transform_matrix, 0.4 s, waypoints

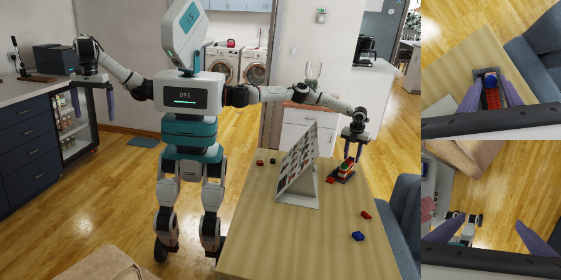R 407 -303 394, 0 0 -100, 0 -100 0, 128. L -48 842 90, -15 10 -98, 55 83 0, 46. Base. Camera 1455 296 812, -90 -12 -41, -15 99 3
right matrix: 1.000 -0.001 0.001 0.407 -0.001 -1.000 0.000 -0.303 0.001 0.000 -1.000 0.394; gripper: 0.128
left matrix: -0.819 0.554 -0.146 -0.048 0.545 0.832 0.101 0.842 0.178 0.003 -0.984 0.090; gripper: 0.046
base: 0.000 0.000 0.000

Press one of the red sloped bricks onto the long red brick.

left matrix: -0.814 0.562 -0.146 -0.043 0.552 0.827 0.103 0.843 0.178 0.003 -0.984 0.124
